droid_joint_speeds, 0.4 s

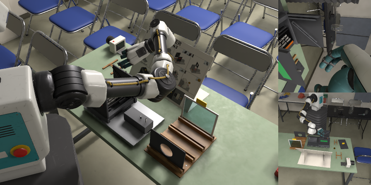R joints 18 63 73 119 -97 -145, 433 -454 247, 64 41 -65, -53 85 0, 34, tips 15 22 125, 24 71 126, 6 71 125, -10 41 66, -22 39 59. Torso joints 442. Base. Camera -593 -202 1067, 69 -21 -69, -29 -96 0

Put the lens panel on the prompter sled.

[-0.02, 0.01, 0.04, 0.01, 0.02, 0.02, 0.65, 0.000, 0.000, 0.000, 0.000, 0.000, 0.000, 0.000, 0.000, 0.000, 0.000, 0.000, 0.000, 0.000, 0.000, 0.000, 0.000, 0.003, 0.029, -0.114]
